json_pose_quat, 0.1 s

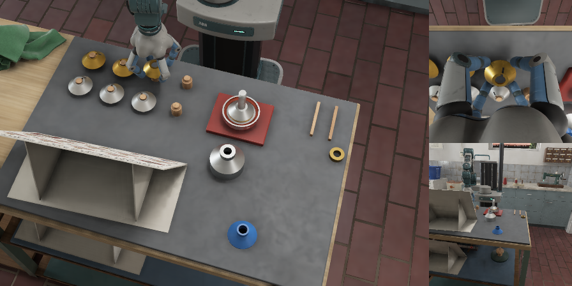R 355 -104 66, 0 0 -100, 73 68 0, 62, tips 0 -41 157, 40 0 157, 0 41 157, -41 0 157. Base. Camera 1201 278 1238, -48 -12 -87, -25 97 0
{"arm": {"position": [0.355, -0.104, 0.066], "rotation": [0.002, 0.400, 0.917, 0.000], "gripper": 0.062, "thumb": [0.000, -0.041, 0.157], "index": [0.040, 0.000, 0.157], "middle": [0.000, 0.041, 0.157], "ring": [-0.041, 0.000, 0.157]}, "base": [0.000, 0.000, 0.000]}

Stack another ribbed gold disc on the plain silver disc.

{"arm": {"position": [0.368, -0.063, 0.096], "rotation": [0.000, 0.378, 0.926, -0.001], "gripper": 0.047, "thumb": [0.000, -0.035, 0.155], "index": [0.030, 0.000, 0.155], "middle": [0.000, 0.031, 0.154], "ring": [-0.031, 0.000, 0.154]}}
